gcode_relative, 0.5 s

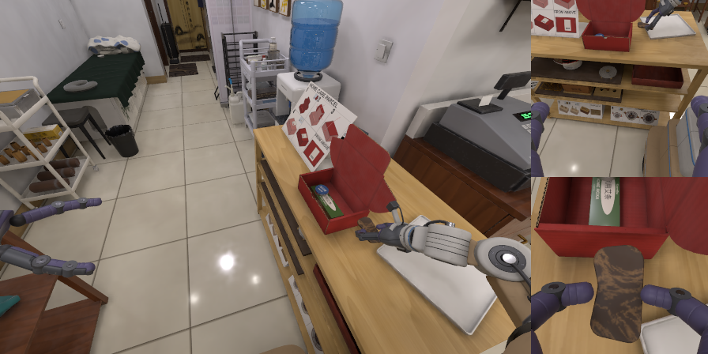R 361 -427 99, 66 -2 -75, 0 -100 3, 38, tips 0 -29 131, 0 25 131. L 375 221 334, 16 -87 -47, -98 -19 1, 126, tips 0 75 146, 0 -74 147. Base. Camera 95 -22 654, 71 -20 -68, -27 -96 0

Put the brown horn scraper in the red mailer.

T1 G91 G1 X111.4 Y24.5 Z11.9 A1.0 B-0.2 C-1.3 S23.5
T1 M100 (thumb) 0.0 3.0 -1.0
T1 M100 (index) 0.0 -3.1 -1.8
T2 G91 G1 X0.3 Y0.2 Z-0.1
